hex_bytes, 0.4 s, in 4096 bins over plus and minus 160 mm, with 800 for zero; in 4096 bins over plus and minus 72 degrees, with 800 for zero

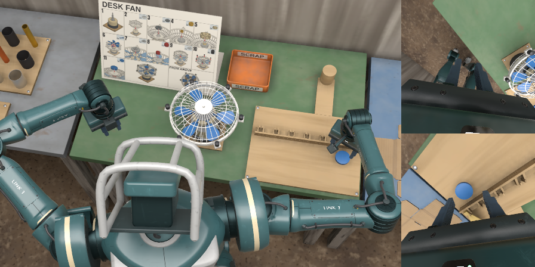R 401 1506 655, 1 100 0, -81 1 59, 60. L -314 1346 663, -1 100 1, 88 0 47, 29. Base. Camera 1574, -3 90 43, 100 4 0

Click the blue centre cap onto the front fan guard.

7E07969217F78037E4742800800800800800800BC2800800800
